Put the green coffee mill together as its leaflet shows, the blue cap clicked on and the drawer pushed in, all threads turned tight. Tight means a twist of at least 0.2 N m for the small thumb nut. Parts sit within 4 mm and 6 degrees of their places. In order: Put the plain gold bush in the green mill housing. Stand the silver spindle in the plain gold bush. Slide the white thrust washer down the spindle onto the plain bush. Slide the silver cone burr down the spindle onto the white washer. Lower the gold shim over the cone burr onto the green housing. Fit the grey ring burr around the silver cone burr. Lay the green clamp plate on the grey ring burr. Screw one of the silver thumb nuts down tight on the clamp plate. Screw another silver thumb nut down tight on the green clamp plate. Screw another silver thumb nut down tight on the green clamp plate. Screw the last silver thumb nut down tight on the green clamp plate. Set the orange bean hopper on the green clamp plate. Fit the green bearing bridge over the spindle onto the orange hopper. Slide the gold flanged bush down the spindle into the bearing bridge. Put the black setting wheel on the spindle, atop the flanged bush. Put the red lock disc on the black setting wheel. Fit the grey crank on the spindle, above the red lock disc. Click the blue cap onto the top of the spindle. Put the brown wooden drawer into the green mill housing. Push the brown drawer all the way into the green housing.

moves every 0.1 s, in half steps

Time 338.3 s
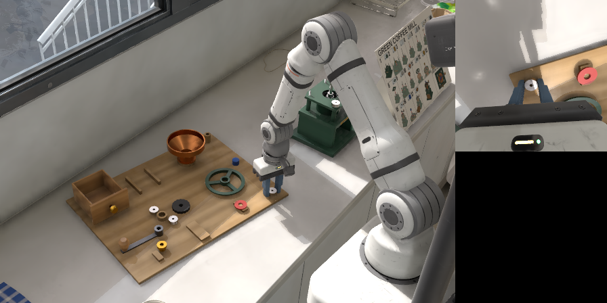C539 R532804578500600500411500454025e553659548

hold
hold
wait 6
R500488500
R501472503
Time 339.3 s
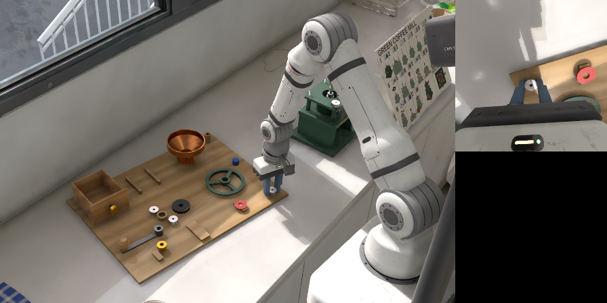C539 R532802578500600500411500454025e553659547

R506446510
R512430520500496500500
R518434534500476500500
R524450549498452499500
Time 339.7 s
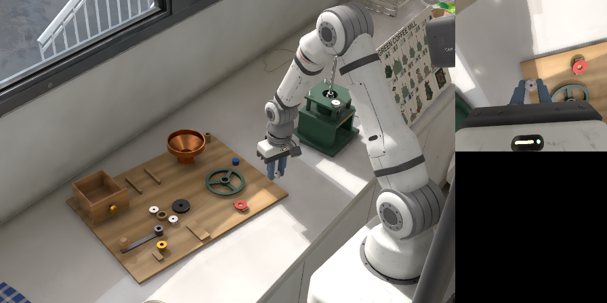C539 R535790583500600500417500444025e559651543

R531458564498438499500
R537456574500434500500
R540452578502434501500
R541450581502434501500
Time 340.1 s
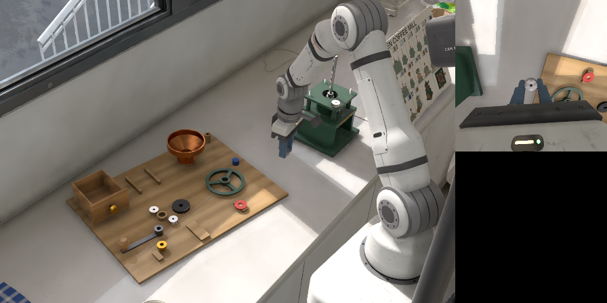C539 R543780599499600500452500412025e567649545

R541450581500432500500
R541450581500432500500
R541452581500434500500
R541452581500434500500
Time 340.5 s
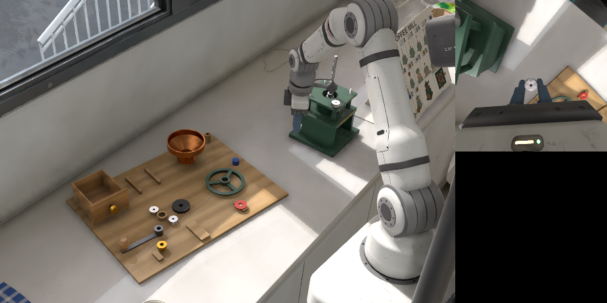C539 R552770616499600499499499400025e574650548

R541452581500432500500
R541452581500432500500
R541452581500434500500
R542452579499434502500
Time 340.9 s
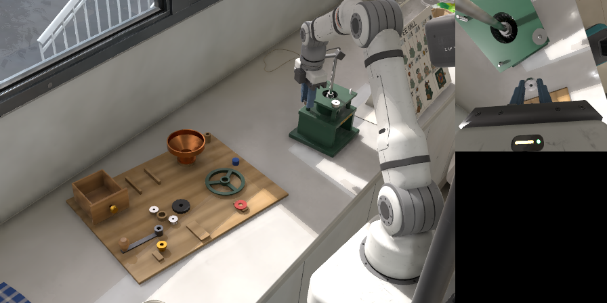C539 R560760633500600498546499411025e579654554

R542450579499434502500
R541450581500434500500
R541452581500434500500
R541454581500432500500
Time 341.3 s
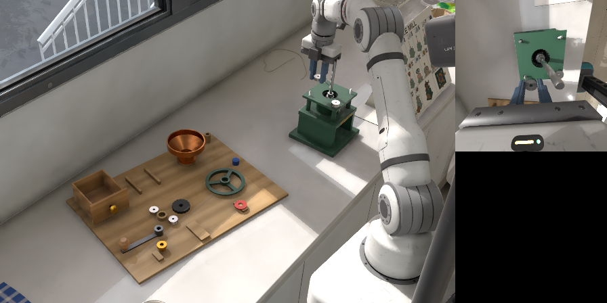C539 R569749649500600498582499443025e583661562

R539456575499432502500
R536464569499436502500
R531490560502448501500
R525520550502462501500
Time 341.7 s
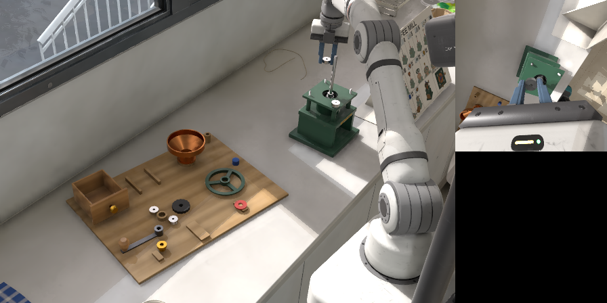C539 R576744663500600498598499482025e586674571

R515550531500478500500
R506566514
R501556503
R500536500
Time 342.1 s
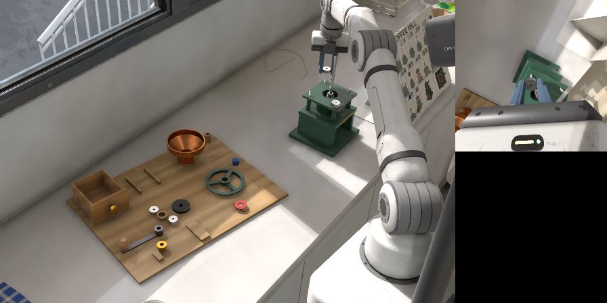C539 R577756666500600497599499488025e587683576

R500520500
R500510500
hold
hold
hold
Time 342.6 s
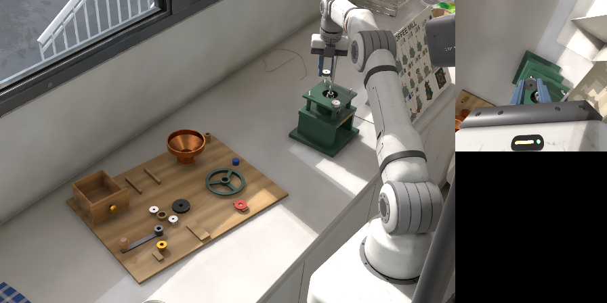C539 R577758666500600498599499488025e587684576

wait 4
R501502498
R502506496
R504510497
R504510497
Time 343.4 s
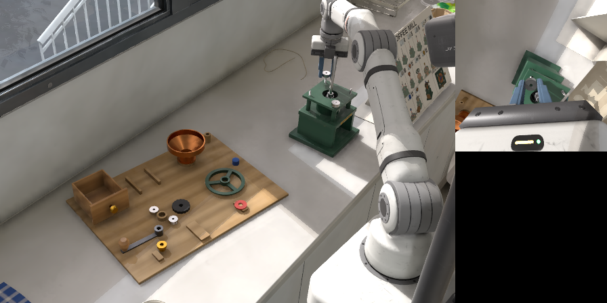C539 R578759666500600498599499488025e587683576

R501512498
R500510500
R500512500
R500512500
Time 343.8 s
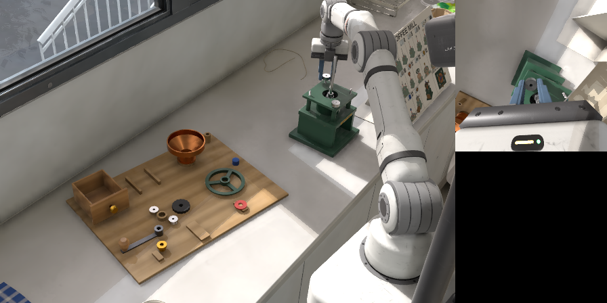C539 R578762666500600497599499488025e587684576

R501512498
R501510498
R501508498
R501506498
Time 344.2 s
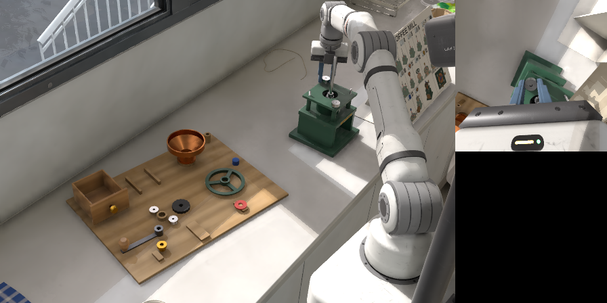C539 R578764666500600498599499488025e587684577

hold
R500500500
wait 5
R501500498501546498500
R501500498501592498500
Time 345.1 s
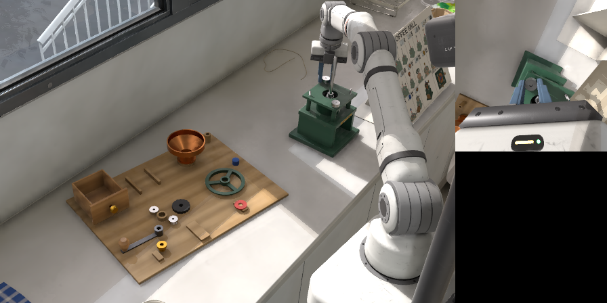C539 R578764666500600498597499476025e587684576

R501500498500614496500
R503500499500616496500
R503500499500616496500
R504500497500616496500
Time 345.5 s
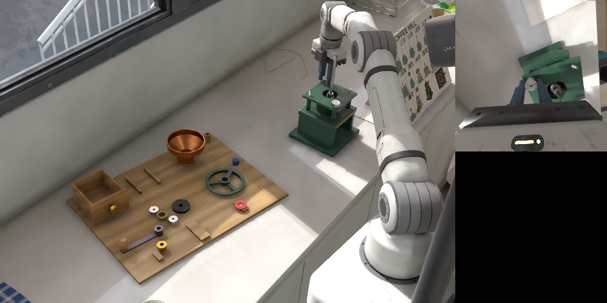C539 R577764666499600498549499413025e587684576

R504500497498616495500
R504500497498616495500
R505500496500616496500
R505500496499616497500
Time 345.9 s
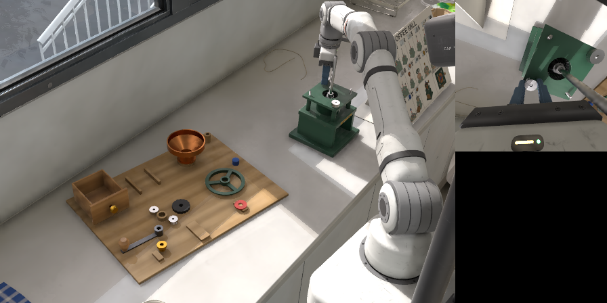C539 R577764666500600499468499405025e587684576

R503500495499616497500
R504500493497616496500
R504500493497616496500
R504500493499616497500
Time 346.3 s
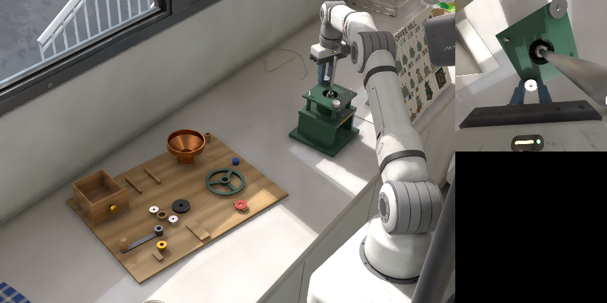C539 R578764667500600498408499460025e587685577

R502500492500616496500
R502500492498616495500
R500500491497616496500
R499500493499616497500
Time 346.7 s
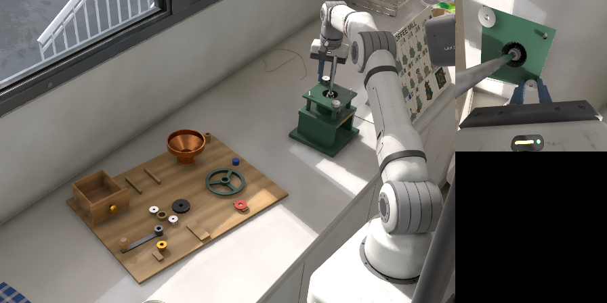C539 R578764667500600499409500541025e587684577

R499500493499616497500
R499500493497616496500
R499500493497616496500
R498500495497616496500
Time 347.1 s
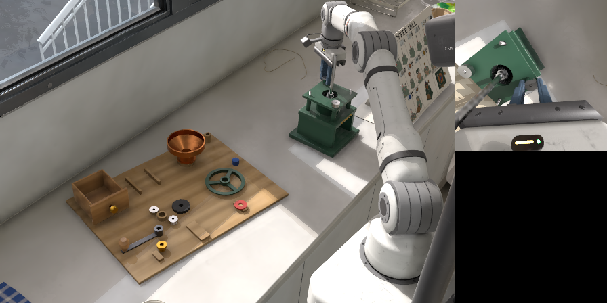C539 R578764666500600499469501595025e587684576

R498500495499616497500
R498500495499616497500
R497500496499616497500
R497500496499616497500
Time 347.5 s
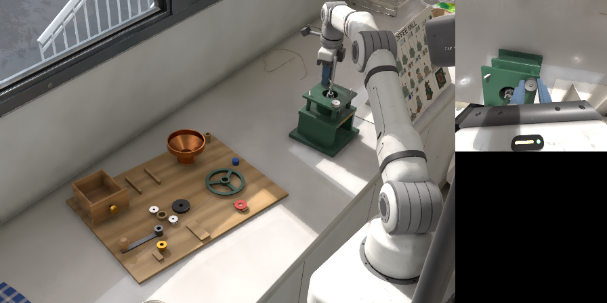C539 R578764666500600498550501587025e587684576

R497500496500616496500
R499500497500600496510
R499500497498522499508
R499500497499438502500
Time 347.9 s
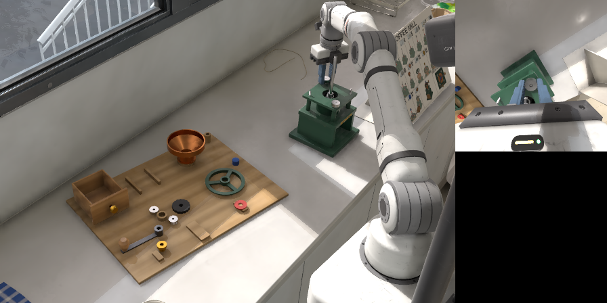C539 R578764666500600498589501545027e587685577

R500500500499394502500
R500498500499386502500
R500500500499386502500
R500500500500384504500
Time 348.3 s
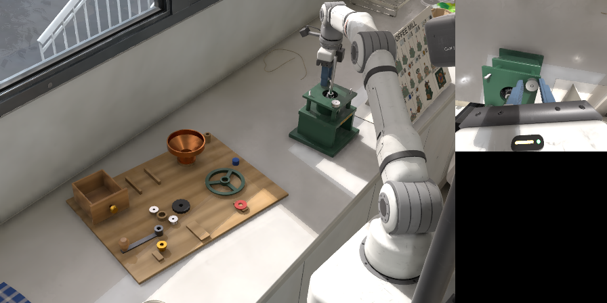C539 R578764666501600498530502595033e587684577

R500500500498384504500
R502500501498384504500
R500500500498386504500
R500498500498386504500
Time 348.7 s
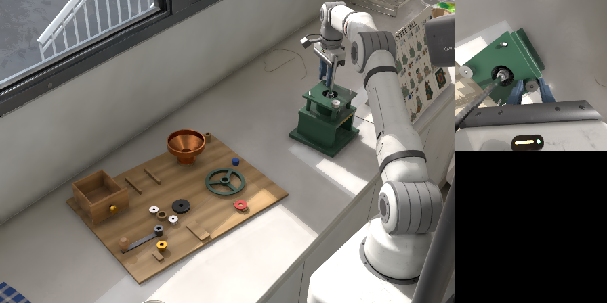C539 R578764666500600498450502586033e587685577

R500498500501384503500
R500500500501384503500
R501500498498386504500
R500500500498386504500
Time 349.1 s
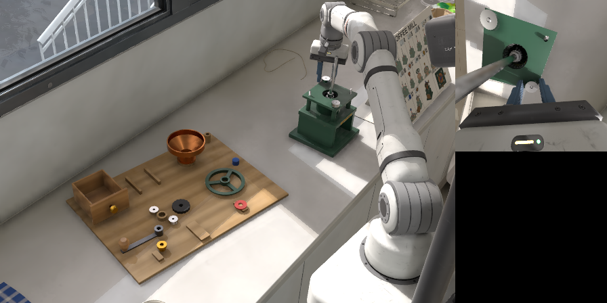C539 R578764666500600498402501521033e587684577

R500500500499384502500
R500498500499384502500
R500498500498386504500
R502500501498386504500
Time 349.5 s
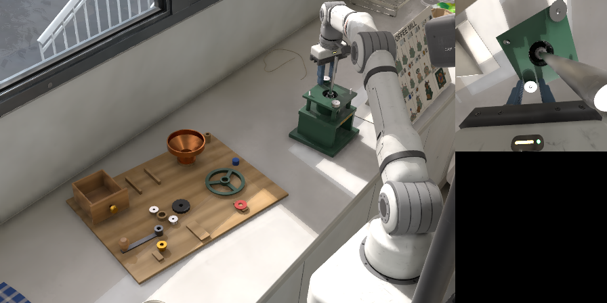C539 R578764666500600498419499441033e587685577

R501500498499384502500
R499500497501384503500
R500500500498384504500
R502500501498386504500
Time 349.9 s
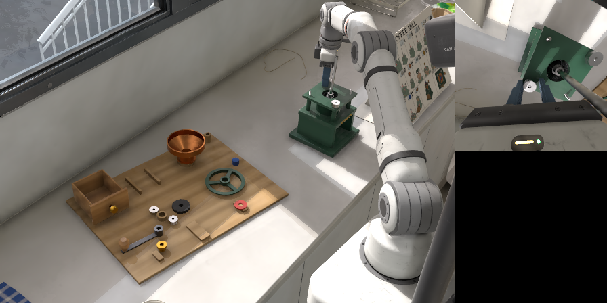C539 R578764666500600498489498401033e587685577

R500500500498386504500
R500498500501386503500
R500498500501384503500
R500500500498384504500
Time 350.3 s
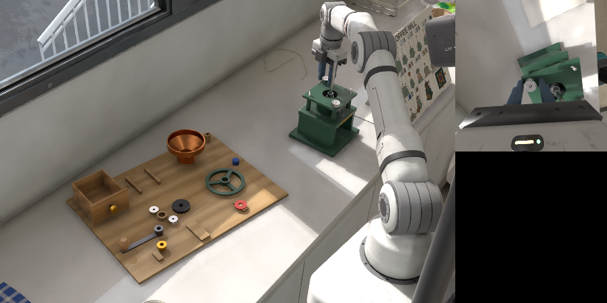C539 R578764666501600498566498425033e587684577

R500500500498384504500
R500500500499392502467
R501498498499432502500
R500498500499474502500
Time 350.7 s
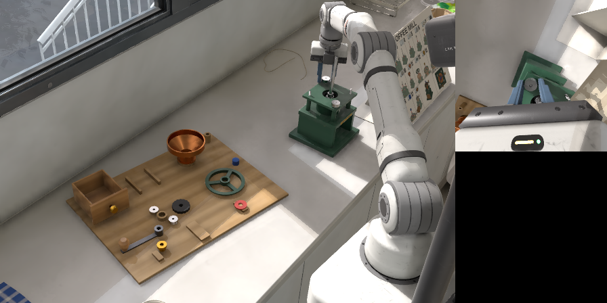C539 R578764666501600498599499486026e587685577

hold
R502500501502500501500
hold
R502500501500500500500
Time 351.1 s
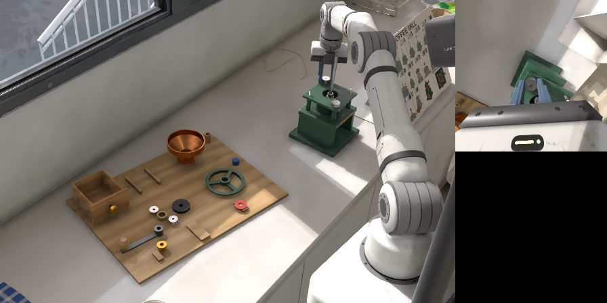C539 R578764666500600498599499489025e587684577

hold
hold
R502500501501546498500
R502500501502594496500
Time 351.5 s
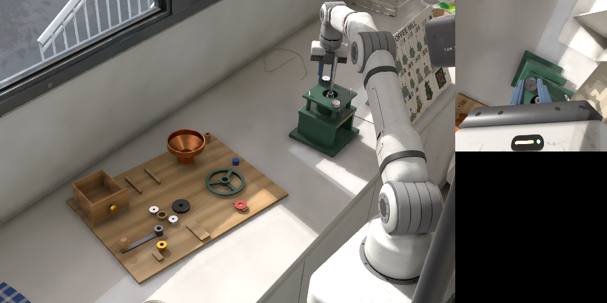C539 R578764666500600498598499478025e587685577

R502500501502616496500
R503500499500616496500
R503500499500616496500
R505500498500616496500
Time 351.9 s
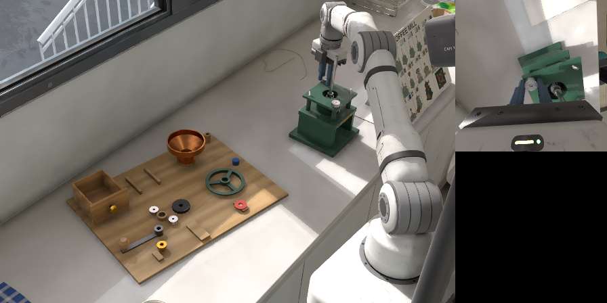C539 R577764666499600498550499413025e587684576

R505500498498618495500
R505500498498618495500
R505500496498616495500
R505500496500616496500
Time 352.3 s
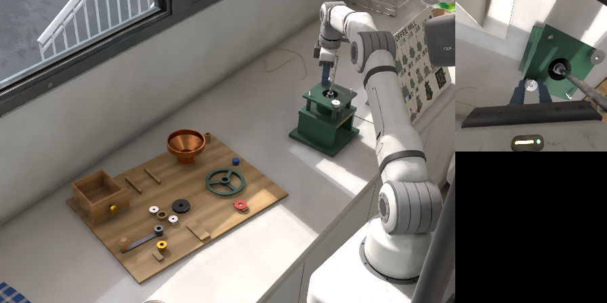C539 R577764666500600499469499405025e587685577

R505500496500618496500
R506500494499618497500
R504500493499616497500
R504500493497616496500
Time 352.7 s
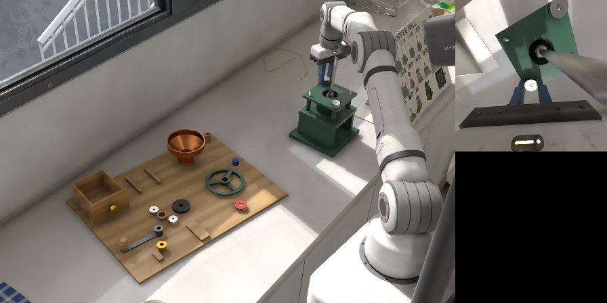C539 R578764667500600499409499459025e587684577

R502500492497618496500
R502500492498618495500
R502500492500616496500
R499500493500616496500
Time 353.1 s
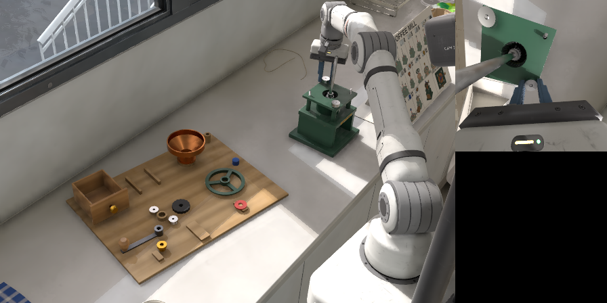C539 R578764667500600499409501541025e587685577

R499500493497616496500
R499500493497616496500
R498502495499616497500
R498502495499618497500
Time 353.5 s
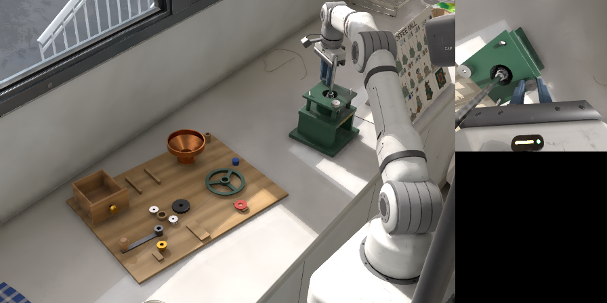C539 R578764666500600499469501595025e587684577

R498502495499618497500
R497502496499616497500
R497502496499616497500
R497502496499616497500
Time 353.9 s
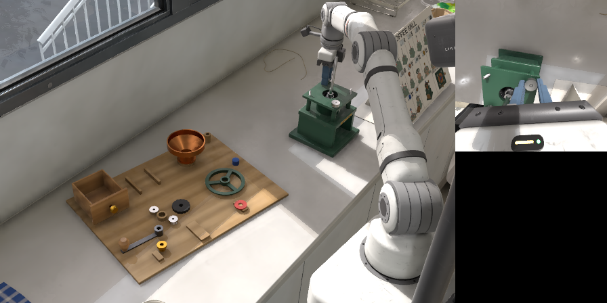C539 R578764666500600498550501587025e587684577

R499502497500616496500
R498502499500602496510
R498502499499524497508
R500500500499438502500
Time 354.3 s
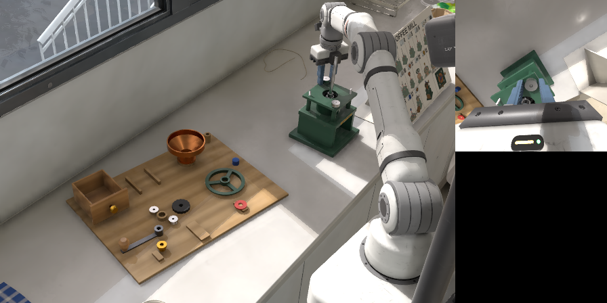C539 R578764666501600498589501545033e587685577

R500498500498394504500
R501498498499386502500
R500500500501384503500
R500500500500384504500
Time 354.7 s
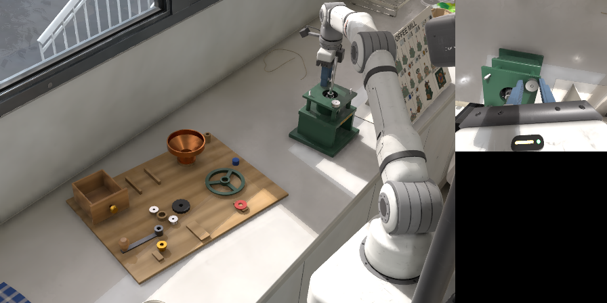C539 R578764666501600498530502595033e587684577

R502500501498386504500
R500500500498386504500
R498498499499384502500
R501498498499384502500
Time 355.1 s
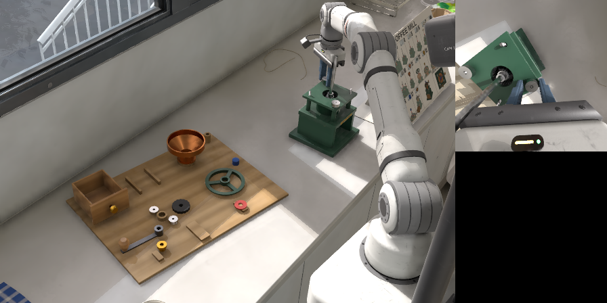C539 R578764666501600498450502586033e587685577

R501500498498384504500
R502500501498386504500
R500500500498386504500
R500498500498386504500
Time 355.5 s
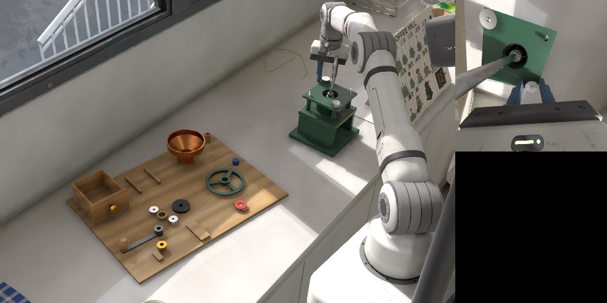C539 R578764666500600498402501521033e587685577

R500500500498384504500
R500500500501384503500
R501500498501384503500
R501498498499386502500
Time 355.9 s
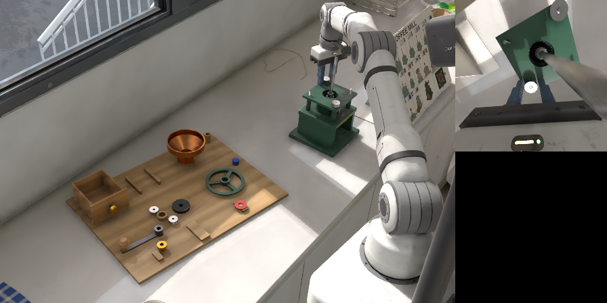C539 R578764666500600498419499441033e587684577

R500500500498386504500
R499500502498384504500
R500500500498384504500
R500498500499386502500
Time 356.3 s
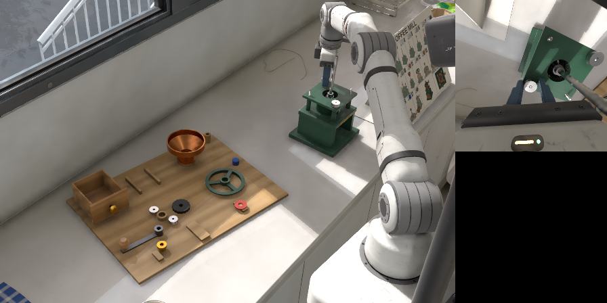C539 R578764666500600497489497401033e587685577

R500500500501386503500
R501500498500384504500
R501500498498384504500
R500498500499386502500
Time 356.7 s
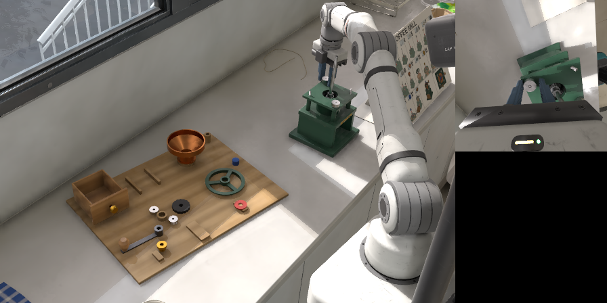C539 R578764666500600498566498425033e587685577

R499500502499386502500
R500498500498392504467
R500500500499430502500
R501500498501472503500
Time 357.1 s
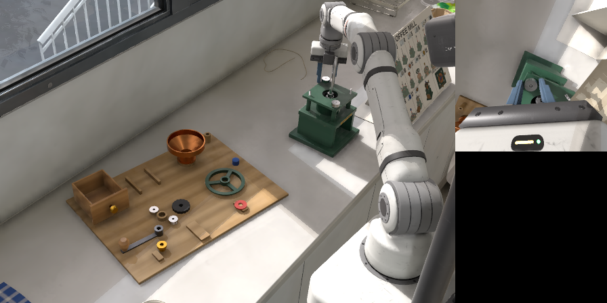C539 R578764666501600497599499486033e587685577

hold
R502498501500500500500
hold
hold
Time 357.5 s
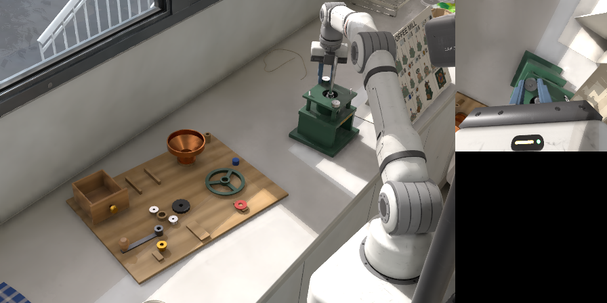C539 R578764666500600498599499489025e587685577

hold
hold
R502500501501546498500
R502500501502594496500
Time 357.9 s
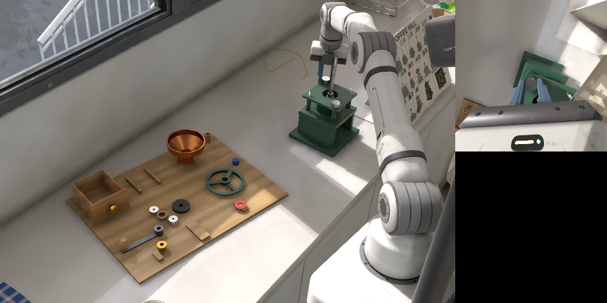C539 R578764666500600498595499468025e587685577

R502500501502614496500
R503500499500616496500
R503500499500616496500
R505500498498616495500
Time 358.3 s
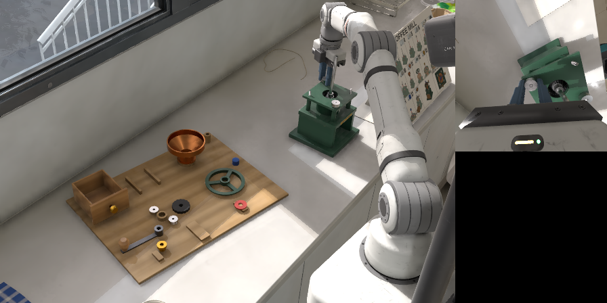C539 R577764666499600499540499408025e587684577

R505500498498616495500
R505500498498618495500
R505500496498618495500
R505500496500616496500
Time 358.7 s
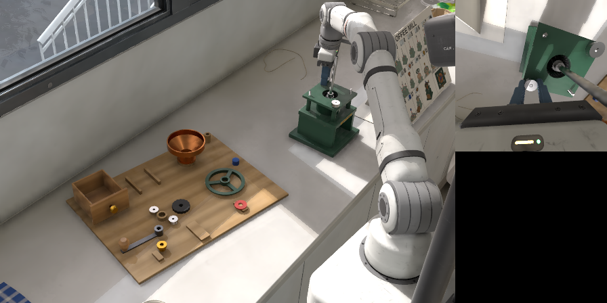C539 R577764666500600498458499409025e587685577

R506500494500616496500
R506500494499616497500
R504500493497616496500
R504500493497616496500
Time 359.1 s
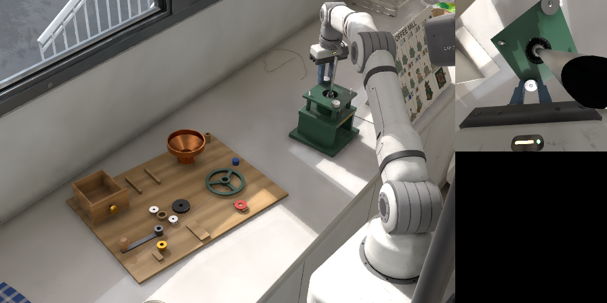C539 R578764667500600498405499469025e587685577

R502500492498618495500
R502500492500618496500
R502500492500616496500
R499500493499616497500
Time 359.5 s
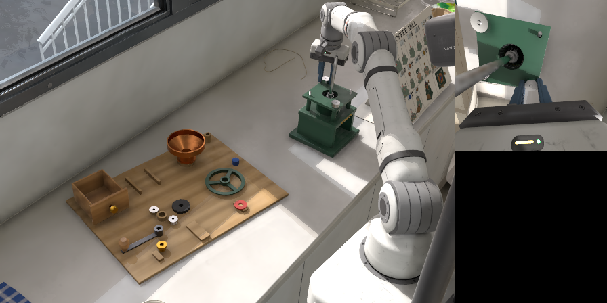C539 R578764667500600499414501550025e587685577

R499500493497616496500
R499500493497616496500
R499500493497616496500
R498500495499616497500
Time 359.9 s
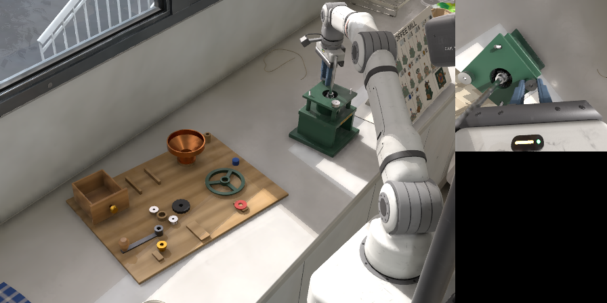C539 R578764666500600499479501598025e587685577

R498500495499616497500
R497500496499616497500
R497500496499616497500
R497500496500616496500
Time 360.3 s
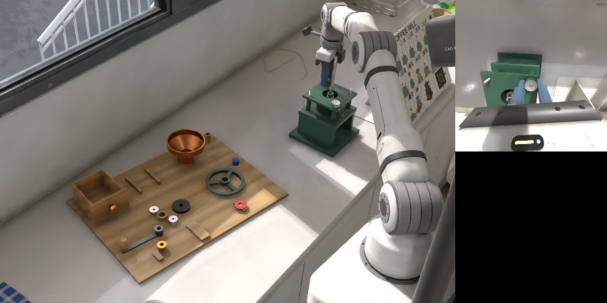C539 R578764666500600498559501581025e587684577

R499500497500616496500
R498500499499602497510
R498500499500524500508
R500500500500438500500
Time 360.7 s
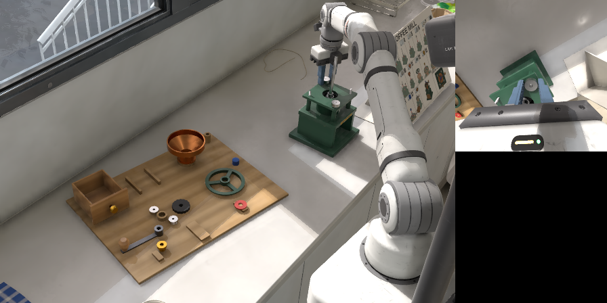C539 R578765666500600498586501551033e587685577

R500500500499394502500
R500500500499384502500
R501500498498384504500
R501500498498384504500
